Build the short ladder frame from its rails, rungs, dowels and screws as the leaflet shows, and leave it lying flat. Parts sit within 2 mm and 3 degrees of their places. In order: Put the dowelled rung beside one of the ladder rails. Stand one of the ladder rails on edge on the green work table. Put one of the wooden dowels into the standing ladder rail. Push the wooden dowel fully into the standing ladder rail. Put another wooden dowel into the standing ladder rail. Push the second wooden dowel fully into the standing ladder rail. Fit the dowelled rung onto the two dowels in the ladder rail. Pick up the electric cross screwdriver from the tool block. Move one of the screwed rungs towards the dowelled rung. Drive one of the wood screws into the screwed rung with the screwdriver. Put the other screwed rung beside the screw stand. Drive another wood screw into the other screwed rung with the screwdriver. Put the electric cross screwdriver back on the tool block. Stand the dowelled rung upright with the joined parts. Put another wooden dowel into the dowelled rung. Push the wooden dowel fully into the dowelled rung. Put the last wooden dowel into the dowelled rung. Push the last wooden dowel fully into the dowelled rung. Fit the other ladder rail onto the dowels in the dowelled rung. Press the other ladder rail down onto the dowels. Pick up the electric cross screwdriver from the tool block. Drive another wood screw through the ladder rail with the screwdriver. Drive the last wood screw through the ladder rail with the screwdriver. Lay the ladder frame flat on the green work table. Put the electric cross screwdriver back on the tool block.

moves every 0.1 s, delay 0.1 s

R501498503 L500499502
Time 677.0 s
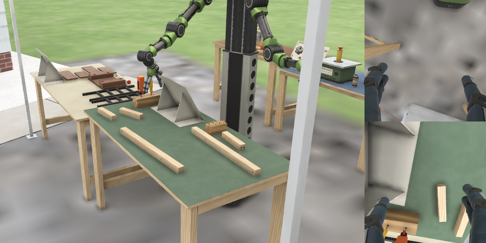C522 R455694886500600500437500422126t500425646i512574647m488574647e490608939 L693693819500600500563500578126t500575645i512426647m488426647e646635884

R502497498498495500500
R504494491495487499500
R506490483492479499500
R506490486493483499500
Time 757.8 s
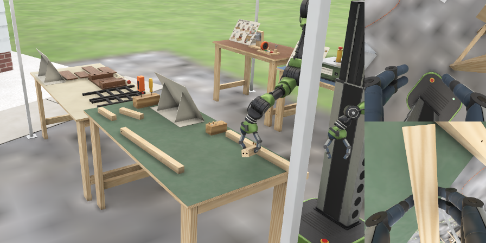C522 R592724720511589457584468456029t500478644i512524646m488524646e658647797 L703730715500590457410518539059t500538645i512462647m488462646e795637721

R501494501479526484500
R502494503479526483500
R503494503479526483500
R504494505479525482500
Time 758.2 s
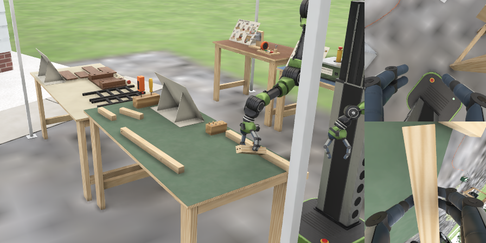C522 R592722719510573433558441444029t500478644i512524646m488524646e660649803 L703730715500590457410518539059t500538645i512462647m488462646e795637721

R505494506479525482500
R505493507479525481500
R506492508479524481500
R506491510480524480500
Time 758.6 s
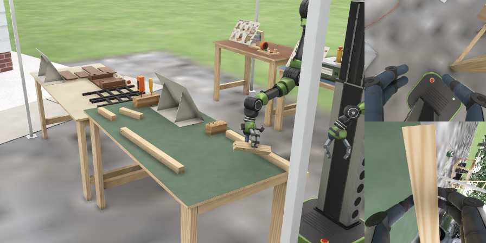C522 R594720720501553415525418449029t500478644i512524646m488524646e664651809 L703730715500590457410518539059t500538645i512462647m488462646e795637721

R507491512480523479500
R507491514480523479500
R507490515479523479500
R508490517479522478500
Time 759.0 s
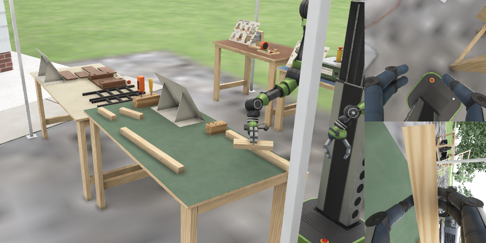C522 R595716724486533407490406468029t500478644i512524646m488524646e671653815 L703730715500590457410518539059t500538645i512462647m488462646e795637721

R508490518479522478500t500531486
R508489520479521478500
R508489521479521477500
R509489523479521477500
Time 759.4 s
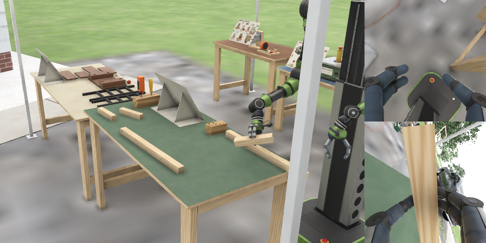C522 R597713730468517407460408498029t500477644i512523646m488523646e679654821 L703730715500590457410518539059t500538645i512462647m488462646e795637721

R509489524478520477500
R509489526478520478500
R508488528477520478500
R509488530477519478500
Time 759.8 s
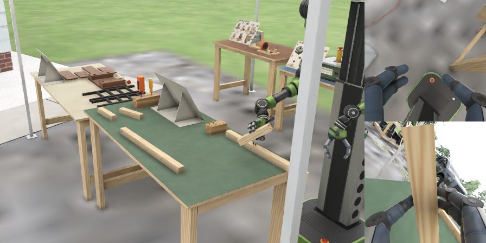C522 R599708739448506415440427531029t500477644i512523646m488523646e689654826 L703730715500590457410518539059t500538645i512462647m488462646e795637721

R509488532476519479500
R509487534475519479500
R509488536475519480500
R510488538475519480500
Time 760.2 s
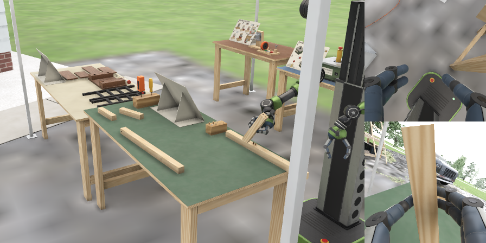C522 R602704750431500428435457563029t500477644i512523646m488523646e699652829 L703730715500590457410518539059t500538645i512462647m488462646e795637721

R510489538475519482500
R509490534478517484500
R507492529482513488500
R504495518489508493500
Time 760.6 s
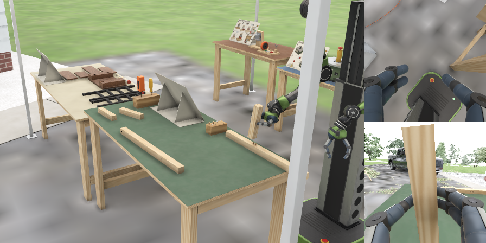C522 R604701763417500445445491583029t500477644i512523646m488523646e709650832 L703730715500590457410518539059t500538645i512462647m488462646e795637721

hold
hold
hold
hold
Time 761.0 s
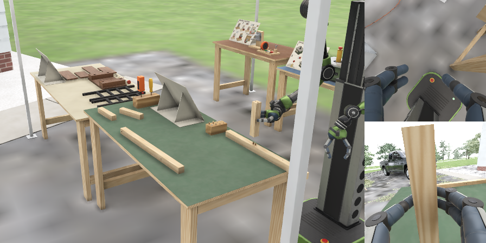C522 R605700766414500449449500586029t500477644i512523646m488523646e710650832 L703730715500590457410518539059t500538645i512462647m488462646e795637721

hold
hold
hold
R500500499
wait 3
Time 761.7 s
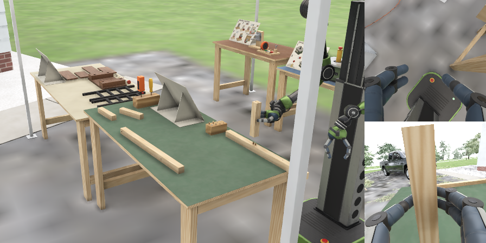C522 R605700766414500449449499586029t500477644i512523646m488523646e710650832 L703730715500590457410518539059t500538645i512462647m488462646e795637721

R503508502
R505517503499500500500
R505522503
R504520502
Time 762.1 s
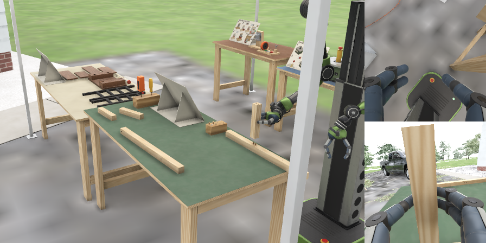C522 R606705767414500449449500586029t500477644i512523646m488523646e708650831 L703730715499590457410518539059t500538645i512462647m488462646e795637721

R502516502
R501513501
R500510501
R500508500
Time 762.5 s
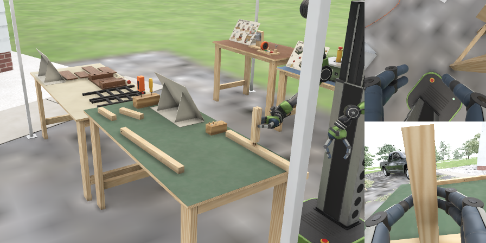C522 R607710767414500449449500586029t500477644i512523646m488523646e705651830 L703730715500590457410518539059t500538645i512462647m488462646e795637721

R500507500
R500507500
R500507500
R501508501
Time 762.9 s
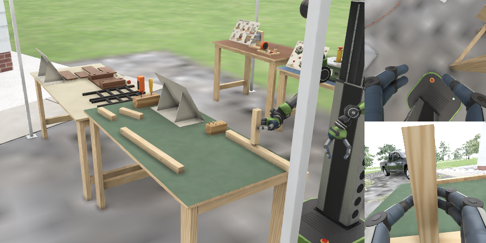C522 R606712767414499449449500586029t500477644i512523646m488523646e703652830 L703730715499590457410518539059t500538645i512462647m488462646e795637721

hold
hold
hold
L487497502499501500500t500496500i500504500m500504500
L474494505498502500500t500488500i500512500m500512500
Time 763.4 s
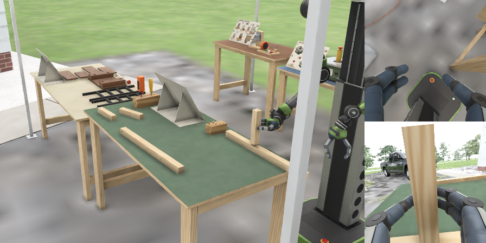C522 R606712767414498448448500586029t500477644i512523646m488523646e703652829 L703730715499590457410518539059t500538645i512462647m488462646e795637721

L457489508497503501500t500488500i500512500
L448486511496504501500t500488500i500512500m500512500
L441482514496504502500t500488500i500513500m500511500
L440479517496504503500t500489500i500512500m500511500
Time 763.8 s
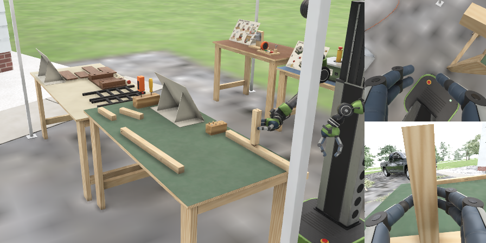C522 R606712767414499448448500586029t500477644i512523646m488523646e703652829 L689726718497589454411519542032t500525645i512476647m488475646e783644721

L441475519496504504500t500496499i500504499m500503500
L443473521496504504500t500485494i500513495m500512496
L446471523496503504500t500498499i500503499m500501499
L447469525497503505500t500489496i500510497m500509497
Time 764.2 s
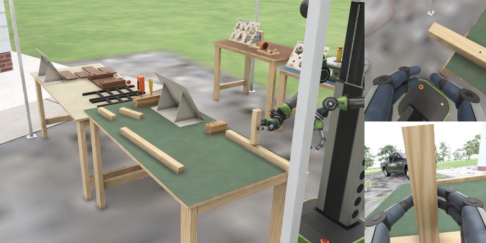C522 R606712767414499448448500586029t500477644i512523646m488523646e703652829 L669718724491586450412517545007t500511643i512488645m488486645e768650721

L449467526497503506500t500505503i500497502m500499502
L451465527497503506500t500497500i500502500m500503500
L453464528497502506500t500507503i500495502m500497502
L454462529498502507500
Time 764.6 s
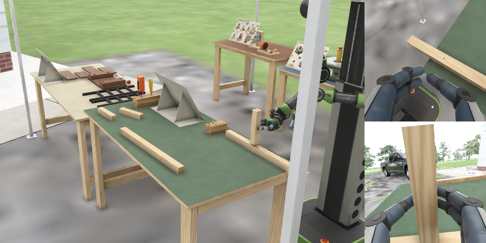C522 R606712767414499448448500586029t500477644i512523646m488523646e703652829 L651706732484583447413513547005t500510644i512490645m488488645e754653725

L456461530499502507500
L458460531499503508500t500502501
L460460532499503508500
L461459533499503508500
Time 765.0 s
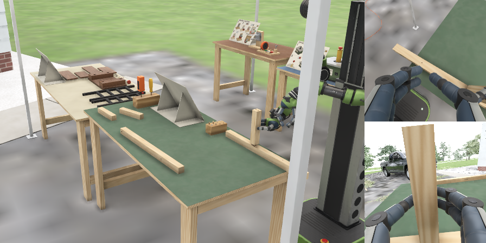C522 R606712767414499448448500586029t500477644i512523646m488523646e703652829 L635693743475580446413506549012t500516645i512486646m488486646e741654730

L461459534499503508500
L461459534500503507500
L461461535500504507500
L460464536500505506500
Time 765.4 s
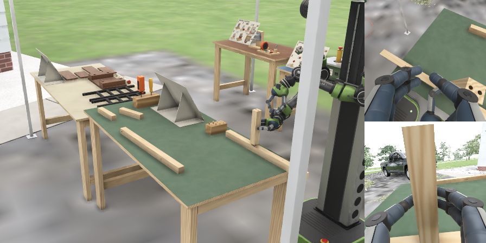C522 R606712767414499448448500586029t500477644i512523646m488523646e703652829 L621678754466577446415499552013t500516646i512486646m488486646e728653737

L458476535499507504500
L458490533499509501500
L466509523499508497500
L476521514500506496500
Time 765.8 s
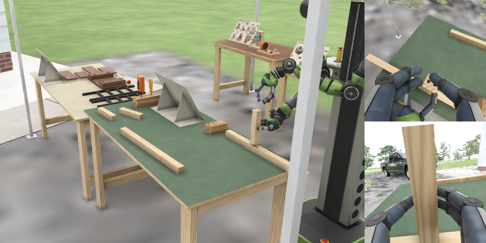C522 R606712767414499448448500586029t500477644i512523646m488523646e703652829 L606671766459575448420497559013t500516646i512486646m488486646e715649744

L488527505500504496500
L496525501
L500517500
L501509499
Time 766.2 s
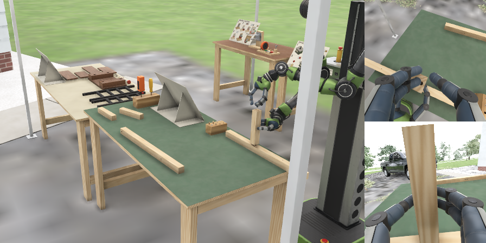C522 R606712767414499448448500586029t500477644i512523646m488523646e703652829 L602680768460576449422501563013t500516646i512486646m488486646e713648745

hold
hold
hold
hold
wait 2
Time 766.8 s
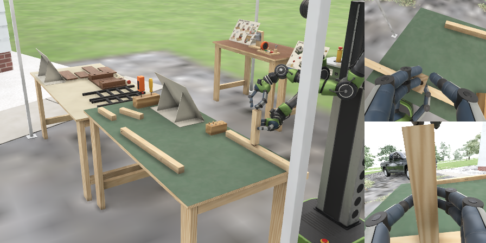C522 R606712767414499448448500586029t500477644i512523646m488523646e703652829 L602681768460576450422500563013t500516646i512486646m488486646e713648744

L500500499
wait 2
R501507501 L500503499
R501509501 L500507499
R502510501 L500510499
R502511501 L501511499
R502511501 L500512499
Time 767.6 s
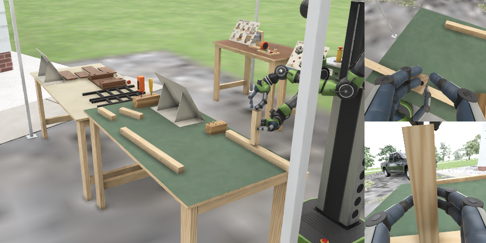C522 R606713767414498448448500586029t500477644i512523646m488523646e701652829 L602682768459576449422500563013t500516646i512486646m488486645e713648744

R501512501501500498500 L500514499m500499502
R501511501t500535482i500472489m500472489 L500515499
R501512501 L500516499
R501512501 L500517499
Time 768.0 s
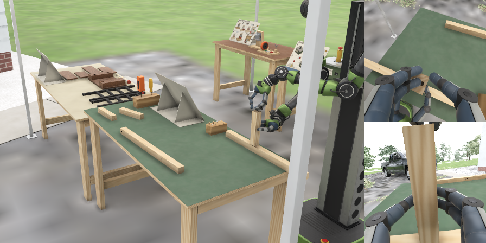C522 R606714767415498448448500585029t500477644i512524646m488524646e700652828 L602683768459576449422500563012t500516646i512486646m488486645e713648744

R501512501 L499518499m500498504
hold
L499517499m500497504
hold
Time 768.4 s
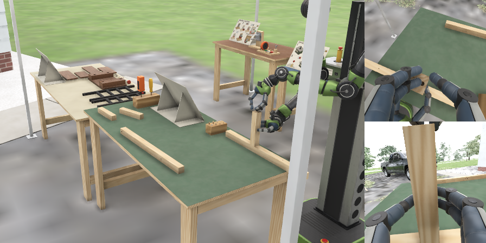C522 R606714767414498448448500586029t500478644i512524646m488524646e700652828 L602684768459576449423500563012t500516646i512486646m488487645e713648744

Lm500496505
hold
Lm500495505
hold
R501509501 L499515498m500494505
R501505501 L499505498
R501500501 L499492498
R500499501 L499480498m500493504
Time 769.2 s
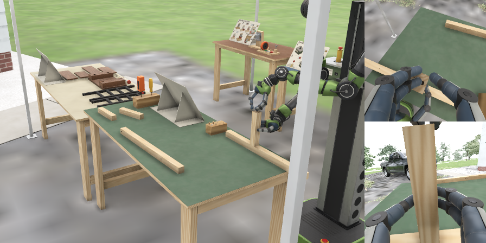C522 R606714767414499448448500586029t500477644i512524646m488524646e701652829 L602683768460576449422501563012t500516646i512486646m488487648e713649744

L499470498
L501474499m500501498
R502500501 L502485500m500504497
Lm500504497
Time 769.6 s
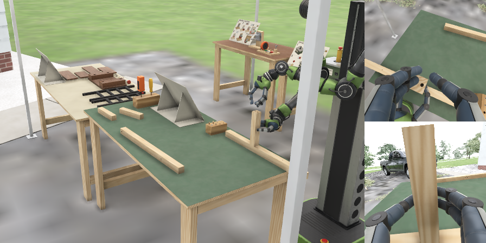C522 R606714767414500448448500586029t500477644i512524646m488524646e702652829 L602675767460577450422500563014t500516646i512486646m488484648e713648744

hold
hold
hold
hold
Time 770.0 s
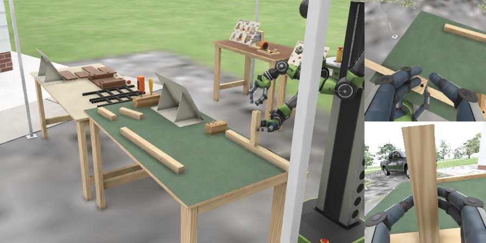C522 R606714767414500448448500586029t500477644i512524646m488524646e702652829 L602675767460576450422501563013t500516646i512486646m488486647e713648745

L502500500
L503500500
hold
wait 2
R495499496504500494500
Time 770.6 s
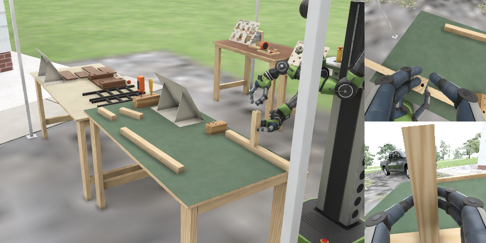C522 R606714767414500448448500586029t500477644i512524646m488524646e702652829 L602675767460576450422501563013t500516646i512486646m488486647e713648744

R487498491507500488500
R480497486511500482500
R475498483513500478500 L501500498
R473501483515500476500 L503496488500497500500
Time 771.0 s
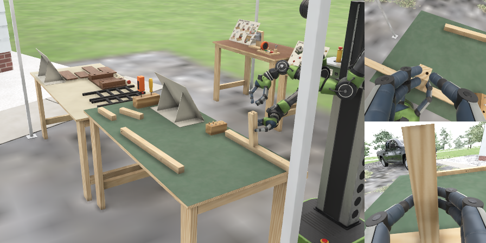C522 R600714763416521449448500585029t500478644i512524646m488524646e703652831 L602675767460576450422501563013t500516646i512486646m488486647e713648744

R473503483516500475500 L505493476500494500500
R474506484516500475500 L510495460500490499500
R476509485515500474500 L514501449501488499500
R478513486515500474500 L517510443501488499500
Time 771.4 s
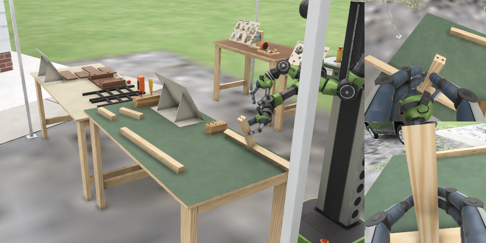C522 R591716757427553456448499585029t500478644i512524646m488524646e695653828 L605674756465577446417501555013t500516646i512486646m488486647e716650741

R481516487516501474500 L517516443501489499500
R484520489516500475500 L515517450499492500500
R486522491516500475500 L512513460498495500500
R487522493515500475500 L508508476
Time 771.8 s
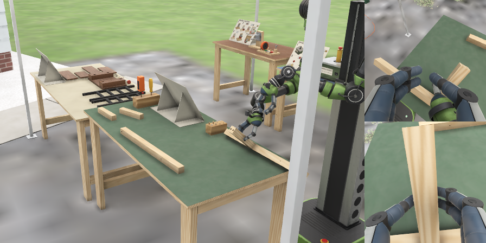C522 R585723753447579469447498585029t500478644i512524646m488524646e680654821 L610679738472577443411501546013t500516646i512486646m488486647e722652735

R490524495515501475500
R494526496515500475500
R497525498514500476500
R500522499512500480500
